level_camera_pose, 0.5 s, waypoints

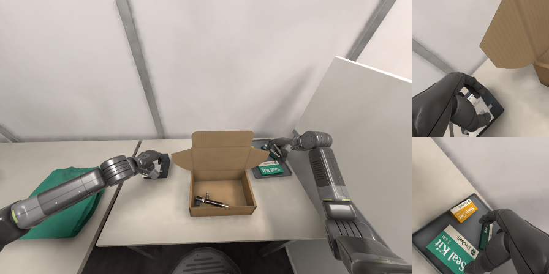R 359 549 459, 0 100 0, -34 0 94, 88, tips 15 -4 124, 23 98 126, 6 98 126, -10 40 66, -22 39 59. L -215 523 362, 4 98 17, -23 18 -96, 36, tips 15 -21 124, 24 -72 126, 6 -73 125, -10 -41 66, -21 -40 59. Base. Camera 644, 0 68 74, 100 0 0
R590637365500600500466500594088t500500500i500500500m500500500r500500500l500500500 L446631341504598517477518404036t500500500i500500500m500500500r500500500l500500500 B500500500

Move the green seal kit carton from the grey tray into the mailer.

R587652361498599512470488595088r500500499 L446631340504598517477518404037m500500499
